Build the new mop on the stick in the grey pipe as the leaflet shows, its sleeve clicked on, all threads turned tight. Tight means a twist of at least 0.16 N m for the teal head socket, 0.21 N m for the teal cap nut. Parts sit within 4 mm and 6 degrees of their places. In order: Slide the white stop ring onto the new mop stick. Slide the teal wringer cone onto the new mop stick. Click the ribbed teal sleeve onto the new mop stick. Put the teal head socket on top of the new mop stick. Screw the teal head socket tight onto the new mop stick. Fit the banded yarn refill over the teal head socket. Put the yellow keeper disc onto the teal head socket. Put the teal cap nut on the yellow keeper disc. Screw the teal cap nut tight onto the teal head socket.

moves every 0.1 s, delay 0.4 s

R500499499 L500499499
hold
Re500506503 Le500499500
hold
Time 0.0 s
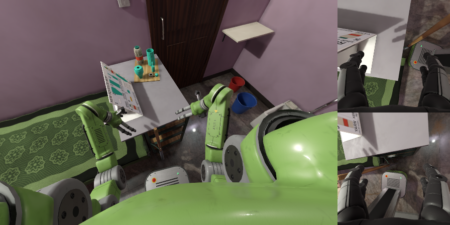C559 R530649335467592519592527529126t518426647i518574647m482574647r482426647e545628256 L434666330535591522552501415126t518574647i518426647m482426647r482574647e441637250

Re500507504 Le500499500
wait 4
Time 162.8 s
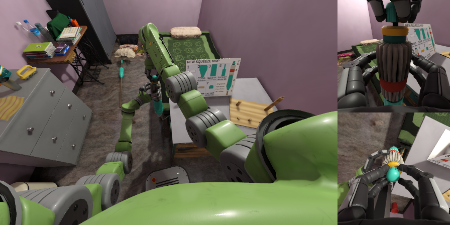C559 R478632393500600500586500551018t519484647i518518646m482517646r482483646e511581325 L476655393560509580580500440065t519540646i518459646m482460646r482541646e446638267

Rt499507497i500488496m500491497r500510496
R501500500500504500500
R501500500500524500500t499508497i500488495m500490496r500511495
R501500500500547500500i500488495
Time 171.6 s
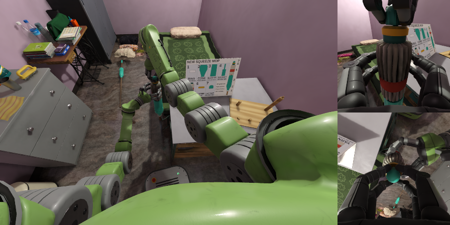C559 R477633394500600500409500459007t519489645i518512645m482508644r482492644e510591327 L476655393560509579580501440065t519540646i518460646m482460646r482541646e446638267

R501500499499562501500
R501500500499562501500
R501500500500562500500
R501500499500561500500i500482492
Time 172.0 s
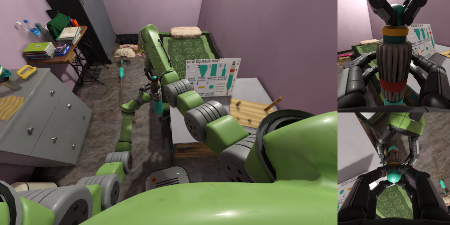C559 R477633393500600501410500543007t519489645i518512646m482508644r482493644e510592327 L476655393560509579580501440065t519540646i518460646m482460646r482541646e446638267

R500500499500562500500t499506497i500488494m500493496r500507496
R500500499500558500500t499496500i500500499m500504500r500495500
R500500500500537500500t499490501i500509501m500513502r500486502
R501500500500511500500t500490501i500510501m500514502r500485502
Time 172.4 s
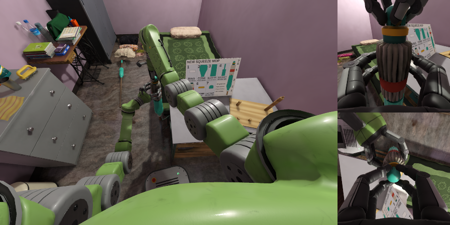C559 R477633394500600500475500597007t519489645i518512646m482508644r482493644e510592327 L476655393560509579580500440065t519540646i518459646m482460646r482541646e446638267

R501500499500479500500t500491501i500510501m500512502r500485502
R501500499500456500500t500497500i500505500m500505501r500493501
R500500500500443500500i500501500r500499500
R500500500500441500500t500501500m500499500
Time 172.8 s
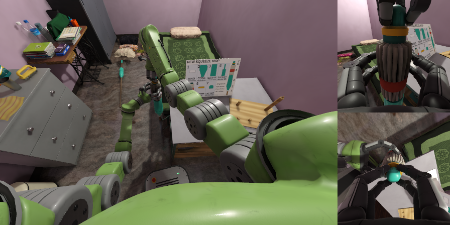C559 R477633394500600500539500592018t518482646i518516646m482515645r482486645e510593327 L476655393560509580580500440065t519540646i518459646m482460646r482541646e446638267

R500501500500440500500r500502500
R501501500500441500500
R501500500500440500500
R501499500500441500500
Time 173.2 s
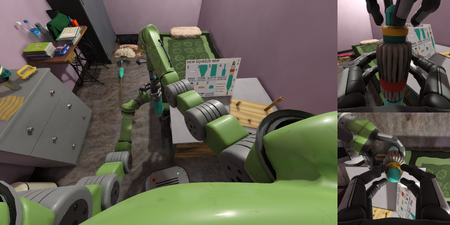C559 R477633394500600500479499598030t518477646i518523647m482523647r482476646e510593327 L476655393560509580580500440065t519540646i518459646m482460646r482541646e446638267

R500500499500441499500
R500500499500440499500
R500500500500440500500e500501500 Le500500499
R501500500500440500500
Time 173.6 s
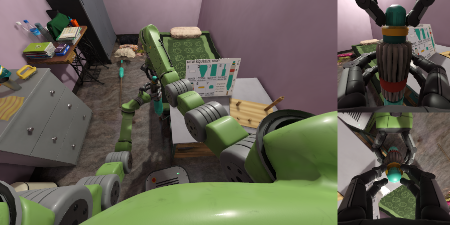C559 R477633394499600500413499550029t518478646i518522647m482522647r482478646e510592327 L476655393560509580580500440065t519540646i518459646m482460646r482541646e446638267

R501500500500441500500
R500500499500441500500
R500500500500441500500
R500500500500440500500
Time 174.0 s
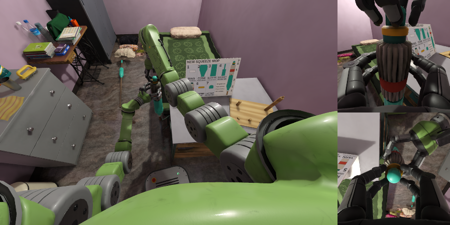C559 R477633393500600500405500469029t518478646i518522647m482522647r482478646e510591327 L476655393560509580580500440065t519540646i518459646m482460646r482541646e446638267

R500500500500440500500
R501500500501441500500
R501500499501441500500
R501501499500440500500t500502500i500497500m500497500r500502500
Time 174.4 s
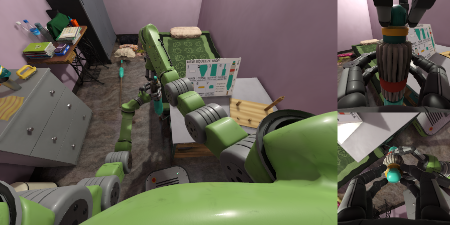C559 R477632394500600500460500409029t518478646i518522647m482522647r482478646e510590327 L476655393560509580580500440065t519540646i518459646m482460646r482541646e446637267

R500500500500440500500t500505500i500495500m500495500r500505500
R500500500500441500500i500495500
R500500500500441500500t500505500i500495500m500495500r500505500
R501500500500444500500t500505500i500495500m500495500r500505500e500495499
